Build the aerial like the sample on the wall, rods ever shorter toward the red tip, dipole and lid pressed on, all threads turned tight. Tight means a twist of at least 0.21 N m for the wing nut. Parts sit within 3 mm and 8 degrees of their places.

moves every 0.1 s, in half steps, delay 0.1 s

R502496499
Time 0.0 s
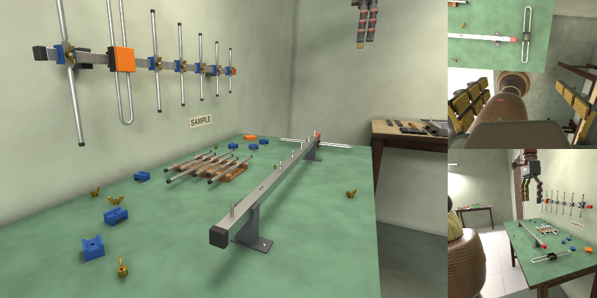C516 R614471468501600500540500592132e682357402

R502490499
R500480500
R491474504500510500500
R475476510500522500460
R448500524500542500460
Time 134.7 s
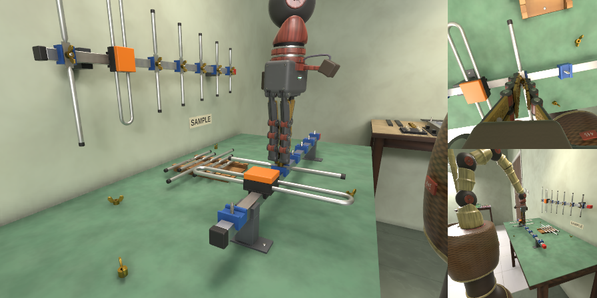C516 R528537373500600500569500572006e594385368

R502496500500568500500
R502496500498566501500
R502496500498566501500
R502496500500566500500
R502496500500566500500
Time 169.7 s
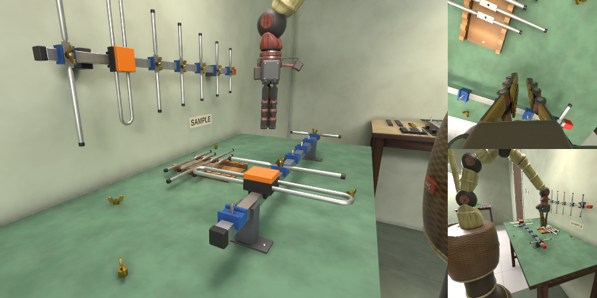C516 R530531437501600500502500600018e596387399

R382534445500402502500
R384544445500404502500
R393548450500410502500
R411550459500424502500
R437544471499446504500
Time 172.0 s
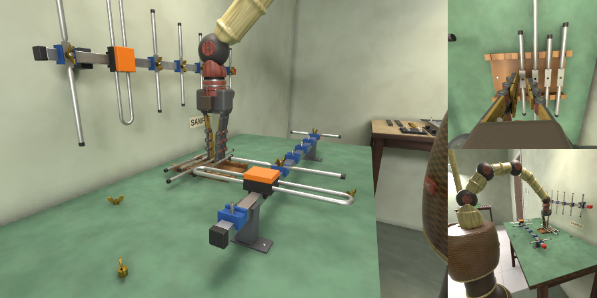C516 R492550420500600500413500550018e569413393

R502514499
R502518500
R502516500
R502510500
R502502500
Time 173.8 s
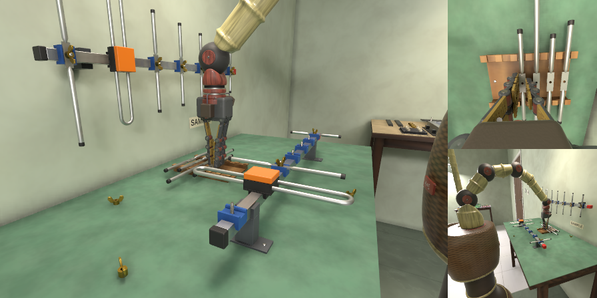C516 R492555420500600500413500550013e567416393

R508442500500504500500
R519416499500510500500
R546408497500530500500
R577418497498554500500
R609446495498576500500
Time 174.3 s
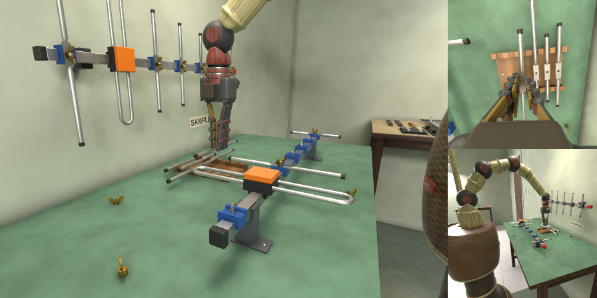C516 R496540420499600501419499558013e574404391

R630474494498592500500
R640494493499598498500
R638498492499600498500
R638500492499600498500
R632500493498596500500
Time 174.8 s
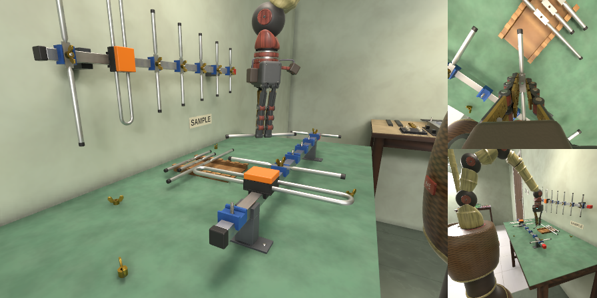C516 R528533418498600501487499599013e595386389

R611500495498578500500
R583502497499558498500
R546506497499534498500
R519508499499514498500
R504502501500504500500
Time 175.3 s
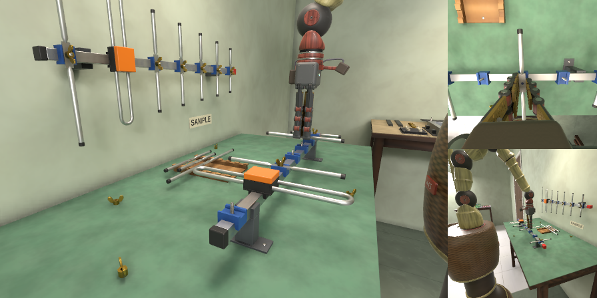C516 R553534416499600500548500588013e608379387

hold
hold
hold
R502498500
R500500502
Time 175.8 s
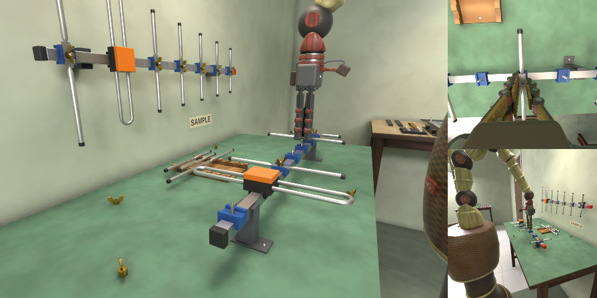C516 R554535416499600501550500587013e608379388

R500500502
R500502502
R500506502
R502508500
R502508500
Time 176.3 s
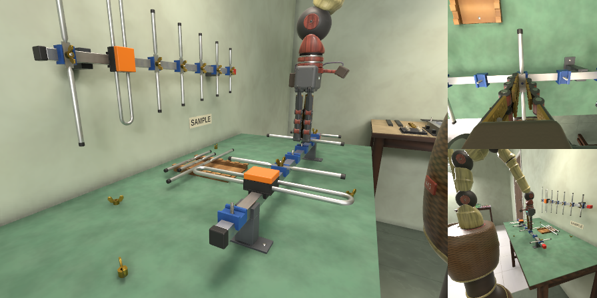C516 R553536417499600500549500587013e607380388

R502508500
R504510501
R504506501
R504502501
R502500500
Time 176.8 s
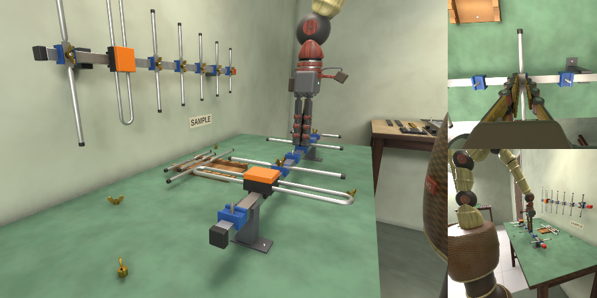C516 R553539417499600500549500587013e605382389

hold
hold
R504498501500500500510
R504498501500500500506
hold
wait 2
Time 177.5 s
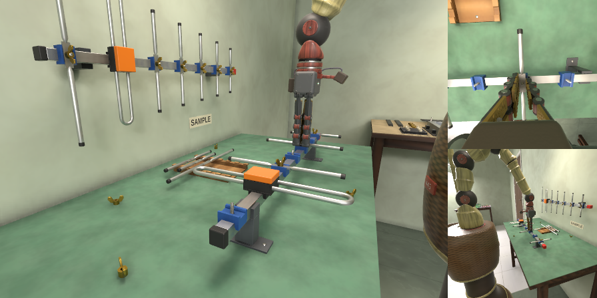C516 R553539417499600500549500587014e605382389

hold
R502494499500500500505
R502484499
R502470499
R502462499500498500500
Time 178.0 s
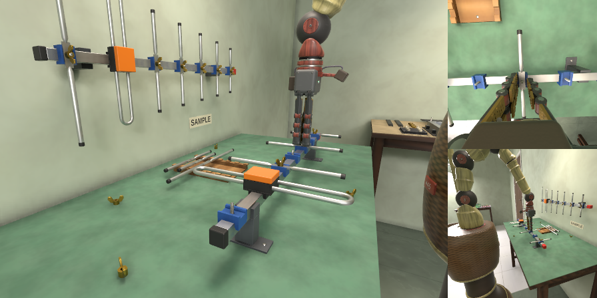C516 R553537416499600500549500587022e606381389

R508468485500488500500
R515482465500474500500
R527494435500456500500
R538498409500438498500
R547500390500426498500
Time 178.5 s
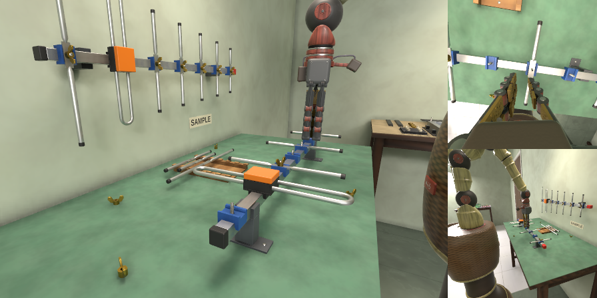C516 R557532406499600501527500596024e611376383

R551506383500420500500
R546524392498424500500
R537548410498436500500
R526566439498456500500
R515572467498476500500
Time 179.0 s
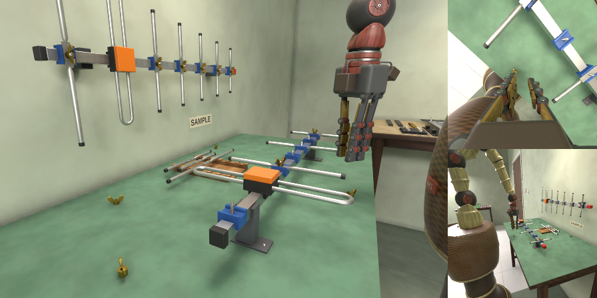C516 R568540379499600501463498593024e614375371

R507560487498490500500
R505538497
R504516499
R504502501
hold
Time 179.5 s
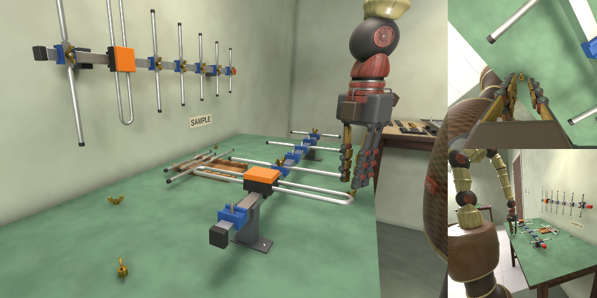C516 R569551376500600501457499590024e604383370

hold
hold
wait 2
R502498500
R500498500
hold
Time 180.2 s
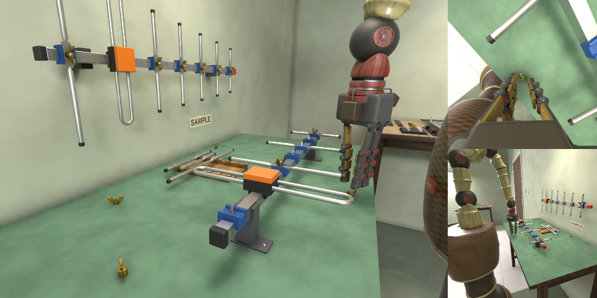C516 R569551376500600501457499590024e604383370

hold
hold
R502502499
R503508497498498500500
R503520497
R502530499
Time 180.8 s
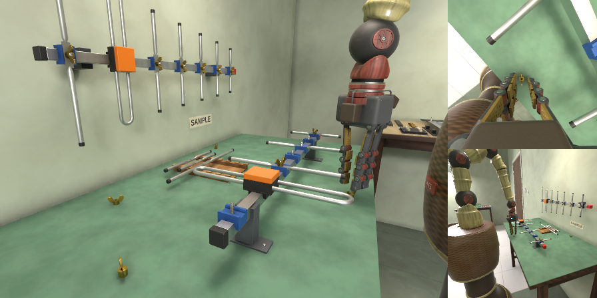C516 R569553376500600500456500590024e603384370

R504526501
R502514500
R502504500
hold
hold
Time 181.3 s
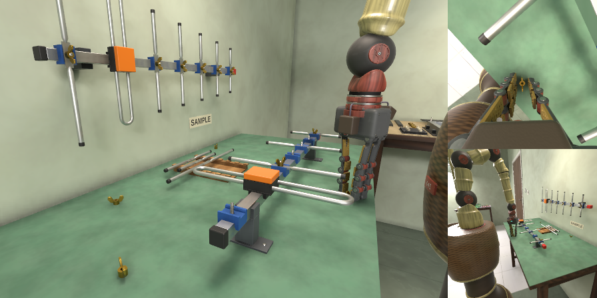C516 R569559375500600500456500590024e598389371

R502496500500500500482
hold
hold
hold
hold
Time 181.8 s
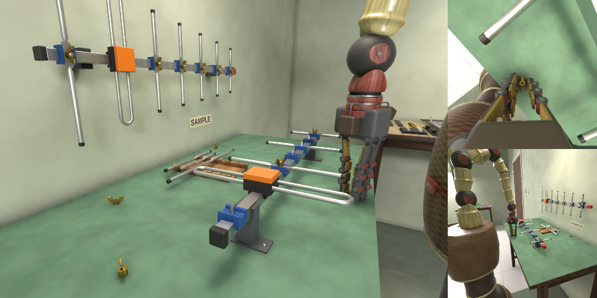C516 R569558375500600500456500590019e598389371

hold
hold
hold
R502498500500500502496
hold
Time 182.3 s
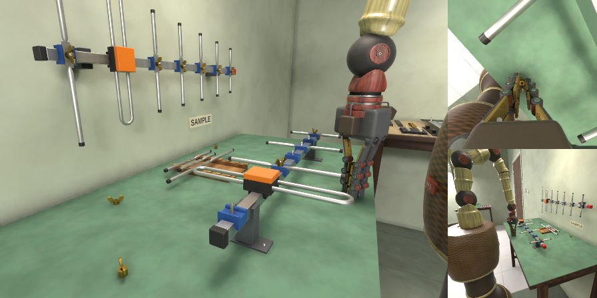C516 R569558375500600500456500590009e598389371

hold
hold
hold
hold
R502488500500500500504
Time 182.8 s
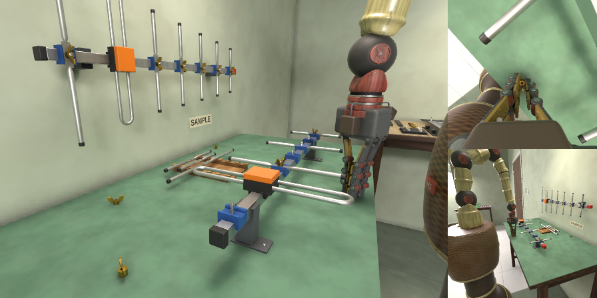C516 R569558375500600500456500590009e599389371

R503474503
R503446505
R499420510
R490402532
R481402559
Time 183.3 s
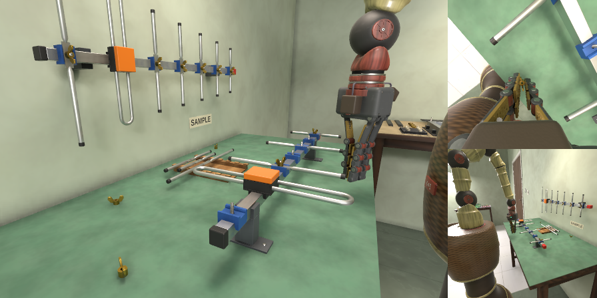C516 R568546377499600500456500590009e607381370

R466424591500500498500
R458452615
R451478626502498499500
R454492622
R466500601
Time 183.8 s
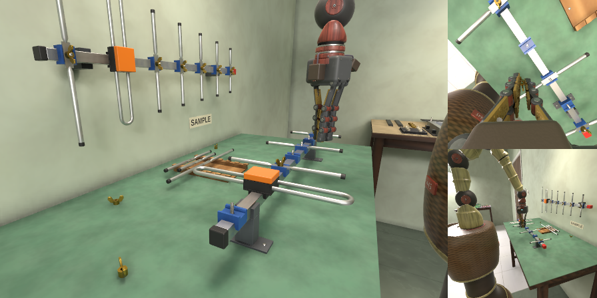C516 R558532403500600499455501589009e613375380

R477500575
R489504543
R497504518
R501504504
hold
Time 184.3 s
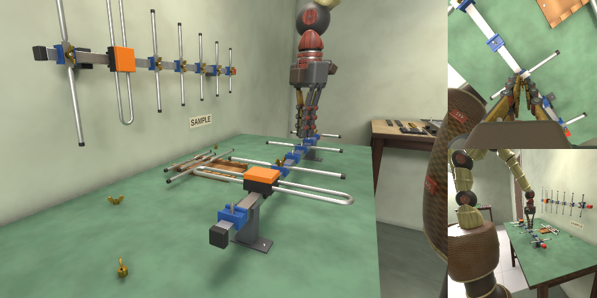C516 R553533417500600500455500589009e608379388

hold
hold
hold
R500498498
R501502496500504500500
R500506498500512500500
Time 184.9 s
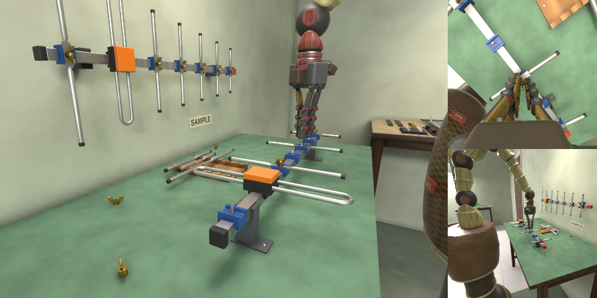C516 R553534417500600500455500589009e608379388

R502508500500522500500
R502506500500532502500
R502502499500536502500
R504500499500538500500
R506500500500540500500
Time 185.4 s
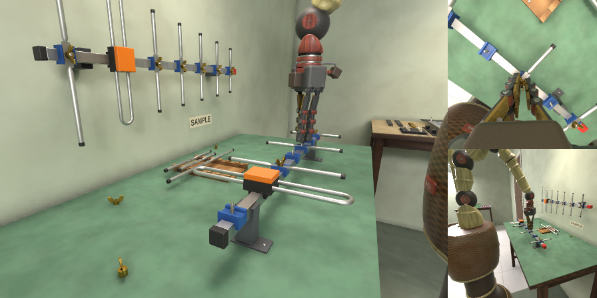C516 R553536417500600500479500598009e607380388

R504500501498540500500
R501502502498536500500
R502506500500530500500
R502508499500526500500
R502506499500520500500
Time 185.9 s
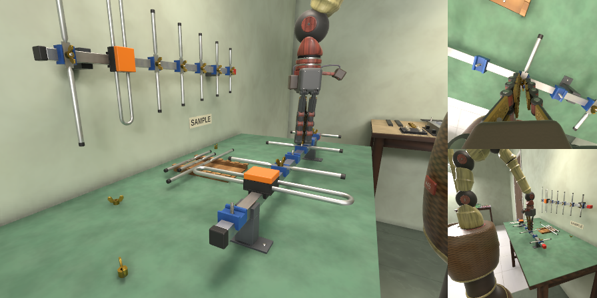C516 R553537417500600500511500599009e606381389

R502502499500510502500
R502500499500504502500
hold
hold
R502500499500544500500
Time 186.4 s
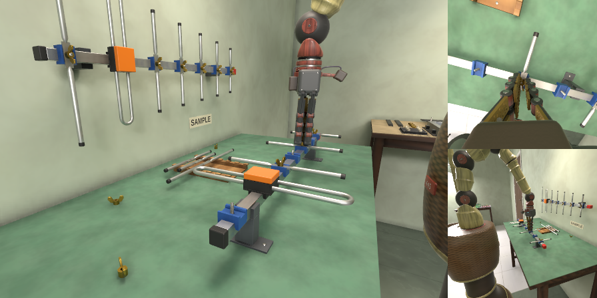C516 R553538417500600500519500598009e605381389

R504500501500592500500
R502500500500612502500
R502500500500614502511
R502500499498614501500
R502500499498606501500
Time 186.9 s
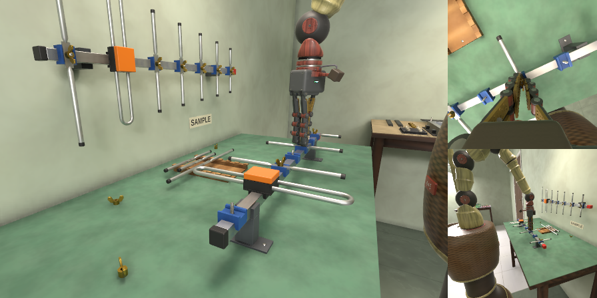C516 R553538417500600501586500551009e605381389

R502500500500568500500
hold
R499494512
R498490522500500502500
R496488530
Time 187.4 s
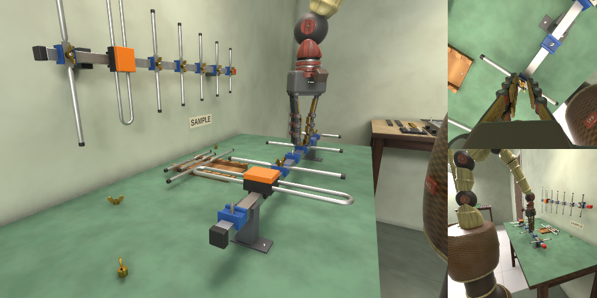C516 R553538418500600500599500513020e605382389

R498490531
R498492524
R498494514
R500496506
hold
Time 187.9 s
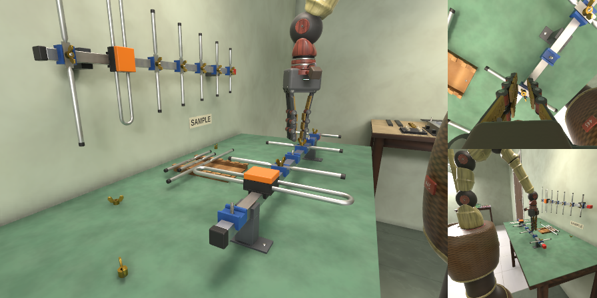C516 R552537424500600500599500513020e605382392

R502496500500500500480
R502496499
hold
hold
hold
hold
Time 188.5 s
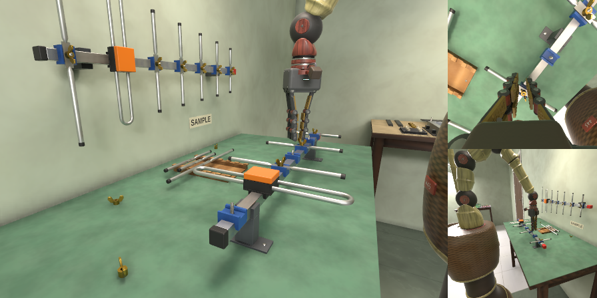C516 R552537424500600500599500513012e605382392

hold
hold
hold
R504498499
hold
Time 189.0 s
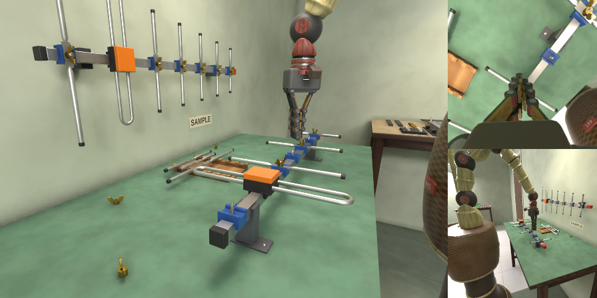C516 R552537424500600500599500513000e605382392

hold
R514498503500494500500
R523500506500486500500
R534500496500478500500
R538500479500472498500
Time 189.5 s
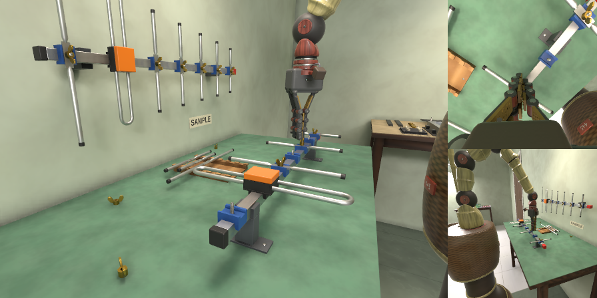C516 R554537424500600500598500519000e606381393

R531500452500470498500
R520500431500472500500
R513498435500472500500
R504498453500472500500
R477498476498474500500
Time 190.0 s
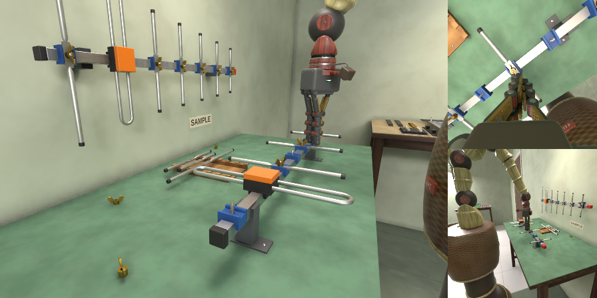C516 R560537411500600501590500544000e609379386

R452498496498474500500
R442496518500474500500
R445496536500474500500
R460496550500474502500
R479496559500474502500
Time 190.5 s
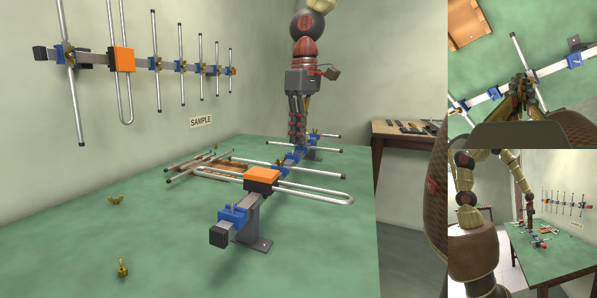C516 R548538413501600500577499564000e603382387

R505496559500474502500
R523496549501474502500
R535496523502474500500
R546496499502474500500
R556498473500474500500
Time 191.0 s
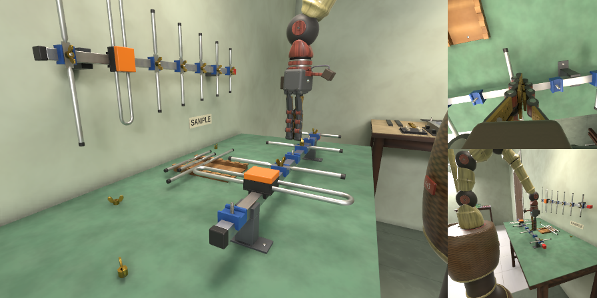C516 R551537425500600500559500581000e604383393

R563498454500474498500
R553498456500472498500
R532496465500474500500
R498498467500474500500
R468498465500474498500
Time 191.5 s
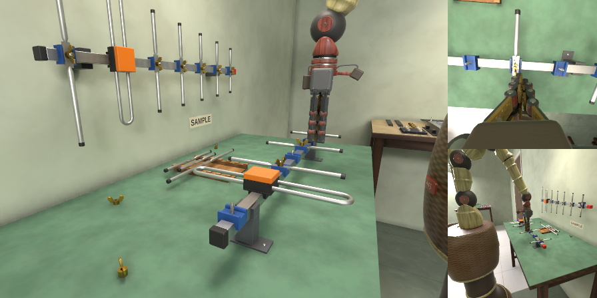C516 R562537415499600500538500593000e611379388

R447498474500474498500
R438498490500474500500
R439496511498474501500
R449496530498474501500
R465496547500474502500
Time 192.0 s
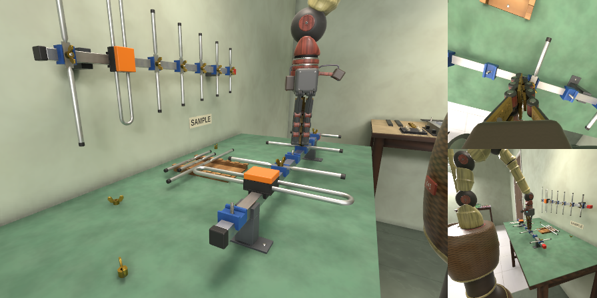C516 R548537412501600500514500599000e603381387

R487498550500474502500
R512496540500474502500
R534494527502474500500
R561496512502474500500
R578496503502474500500
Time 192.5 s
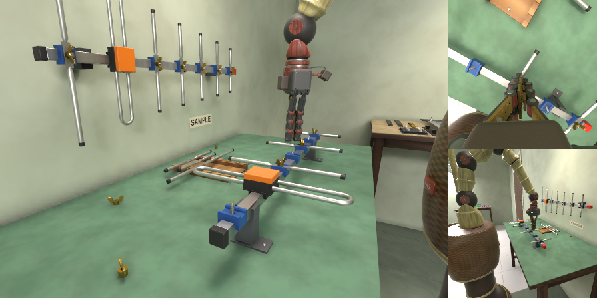C516 R549537422500600500490500599000e602383392

R570498499500474500500
R549498494500474500500
R519498474500474498500
R498498452500472498500
R475498444500472500500
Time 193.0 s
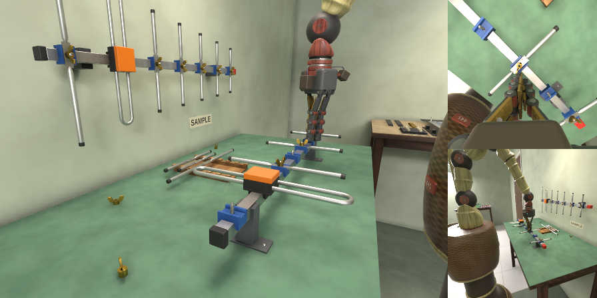C516 R561537419500600500466500594000e610379391

R459498450500474500500
R446498468500474500500
R441498487500474500500
R446496511500474502500
R458496528498474501500
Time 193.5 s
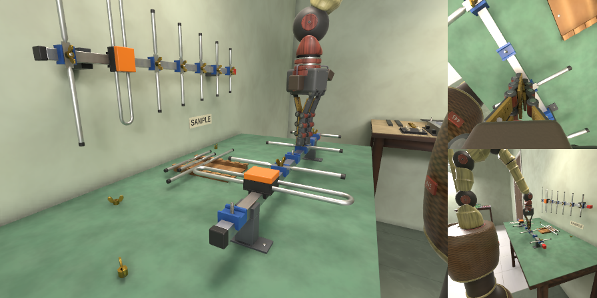C516 R549538410501600501444500583000e604381386

R486496538498474500500
R508496543500474502500
R539496547500474502500
R560496548502474500500
R557496542502474500500
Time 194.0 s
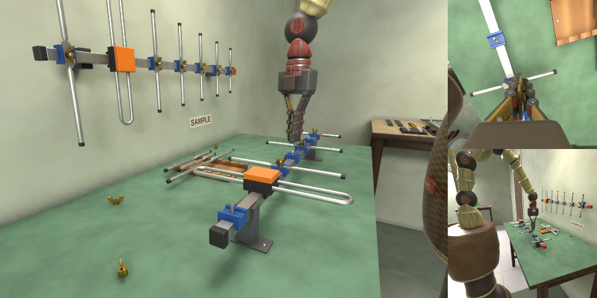C516 R549537421500600499426501567000e602383391

R543498525502474500500
R534498494500474500500
R530498462500474498500
R519498441500474498500
R500496434500474500500
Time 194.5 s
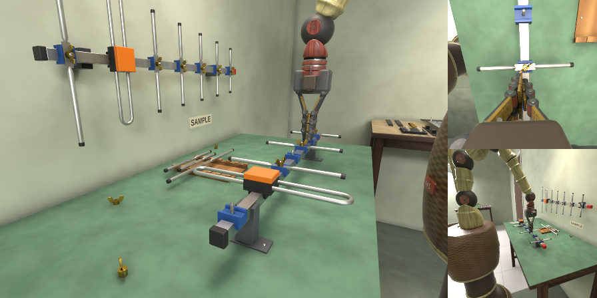C516 R559537421500600500412500547000e608380392

R479498439500474500500
R465498452500474500500
R461498474500478500500
R469496494498486500520
R489496503
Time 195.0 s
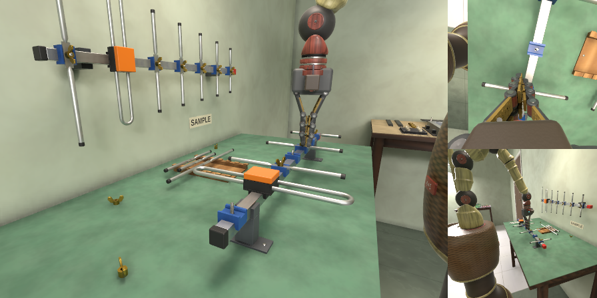C516 R552538409500600501404500527000e605380385

R504496507500502502500
R509496506
hold
hold
hold
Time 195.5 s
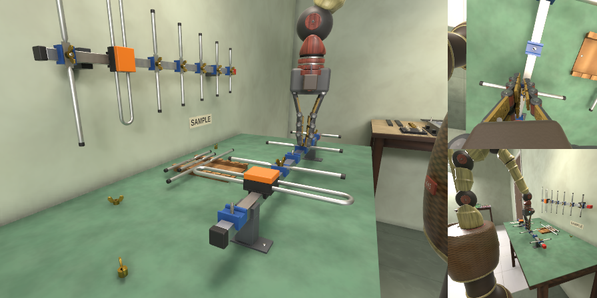C516 R552537410500600500404500527011e605380385

hold
hold
R505496514500508500500
R508494527500516500489
R510494534500518500500
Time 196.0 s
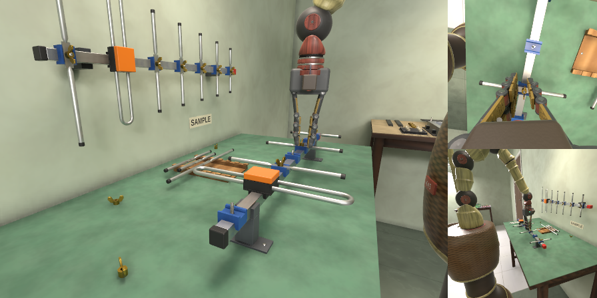C516 R552537411500600501405500530020e605380386

R509494531500524502500
R505496520500552502500
R502496507500578500500
R502496500500582500500
R500496498500572500497
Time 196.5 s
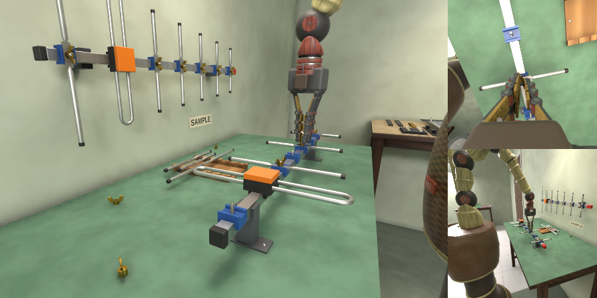C516 R553537416500600500428500569008e606381389

R502496500500568500500
R502496500500566500500
R502496499500566500500
R502496499500564500500
R502496499498550501500
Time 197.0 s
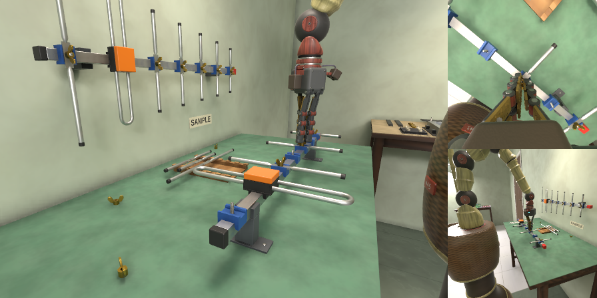C516 R553537416500600501481499598002e606381388

R502496499498534501500
R502496500500492500500
hold
hold
R502498500500498500500
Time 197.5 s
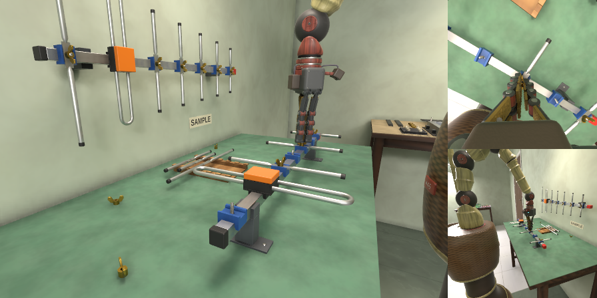C516 R553537416500600501491499600002e606381389

hold
R502498499500498500518
hold
R502498500500500500500
hold
R502496500
hold
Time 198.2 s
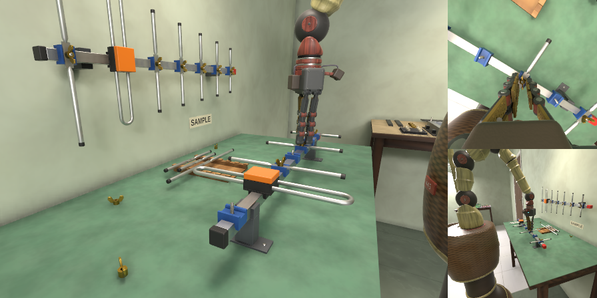C516 R553537416500600501491499600019e605381389

hold
hold
R502494500
R502484500
R496476501500496500500
R481474501500490500500
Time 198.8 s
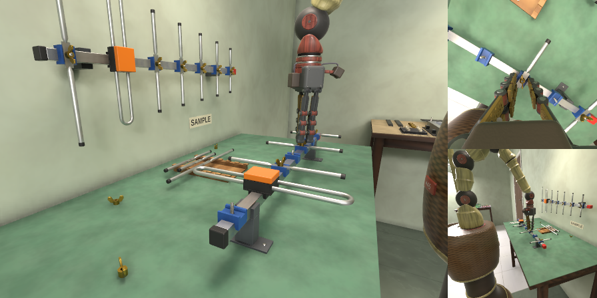C516 R553535416500600501490499600024e606380388

R458478504500482500494
R425486510500470500500
R398494511500458500500
R379500512500452500500
R373500513500448502500
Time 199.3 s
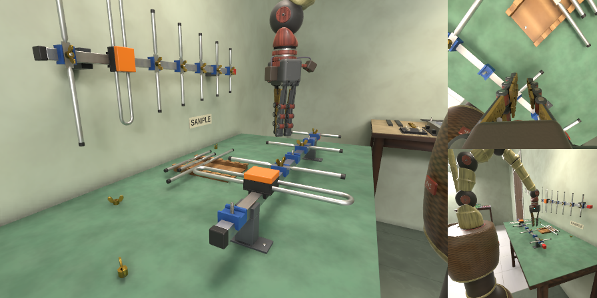C516 R534532418501600501465500594018e599383389

R373502513500446502500
R375508513500448502500
R375524513500448502500
R381540513499450504500
R398552511499458504500
